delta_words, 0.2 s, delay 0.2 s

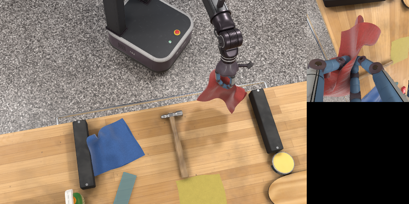R 340 1315 593, 10 92 -37, -52 -27 -81, 14, tips 0 -26 143, 7 -9 146, -2 -8 145. Camera 2419, 2 93 37, 100 -3 0

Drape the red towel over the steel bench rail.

R right 11 away 71 tipnear 2 ccw 26 tipleft 10 open 21t500509497i468494477m527493479
